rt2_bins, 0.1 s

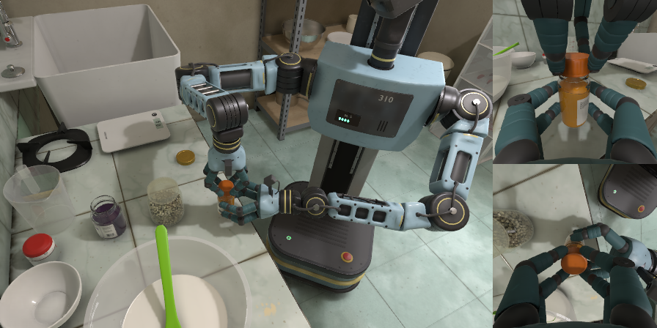R 441 -278 131, 0 0 -100, -46 89 0, 15, tips 19 -17 129, 19 14 128, -19 13 128, -19 -15 128. L 439 -277 72, 27 -96 -13, -96 -27 0, 35, tips 19 24 130, 19 -27 131, -19 -27 131, -19 25 131. Camera 931 -73 731, -68 -22 -70, -35 94 4

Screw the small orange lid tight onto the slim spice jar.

0 127 128 128 127 129 120 254 128 128 128 128 128 128 128 128 128 128 128 128 128 128 128 128 128 128 210 128 128 128 128 128 128 128 128 128 128 128 128
